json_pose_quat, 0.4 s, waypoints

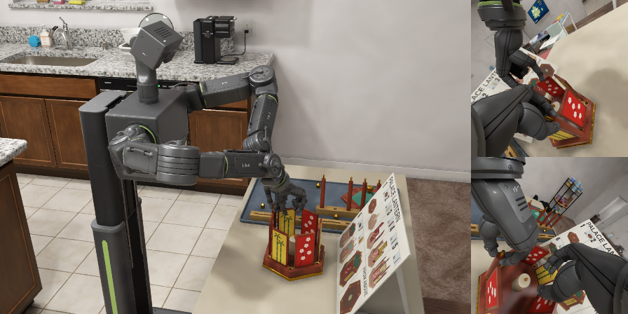R 524 -118 194, 0 0 -100, 76 65 0, 27, tips 12 20 104, 20 59 105, 5 58 105, -8 34 56, -18 33 50. L 464 -58 163, 2 -1 -100, -77 64 -2, 7, tips 13 -28 105, 18 -49 106, 3 -47 105, -8 -34 56, -18 -33 50. Base. Camera 676 -1397 979, -22 88 -43, 97 23 -2
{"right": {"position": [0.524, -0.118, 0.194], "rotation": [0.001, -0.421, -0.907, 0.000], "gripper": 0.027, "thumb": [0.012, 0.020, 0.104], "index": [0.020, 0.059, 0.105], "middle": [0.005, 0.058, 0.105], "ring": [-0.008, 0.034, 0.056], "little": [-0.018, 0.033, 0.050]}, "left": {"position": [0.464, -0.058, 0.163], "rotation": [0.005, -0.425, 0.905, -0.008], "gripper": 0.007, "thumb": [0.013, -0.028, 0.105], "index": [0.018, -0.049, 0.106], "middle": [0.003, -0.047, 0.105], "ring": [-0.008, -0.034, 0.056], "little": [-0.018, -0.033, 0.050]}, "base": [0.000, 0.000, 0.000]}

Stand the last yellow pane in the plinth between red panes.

{"right": {"thumb": [0.012, 0.019, 0.104], "middle": [0.004, 0.059, 0.105]}, "left": {"position": [0.464, -0.059, 0.163], "thumb": [0.012, -0.028, 0.105]}}
